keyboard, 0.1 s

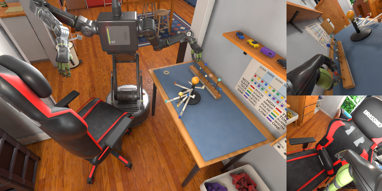R -462 615 785, 0 100 0, 4 0 -100, 96, tips 15 -12 123, 21 106 124, 4 106 125, -13 107 122, -28 104 102. L 450 797 1141, 11 98 -19, -48 22 85, 23, tips 15 -29 124, 24 -67 125, 6 -66 125, -10 -40 66, -21 -39 59. Base. Camera 1604, 0 74 67, 100 1 0

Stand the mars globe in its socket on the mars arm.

L> x7 ring 1 0 1
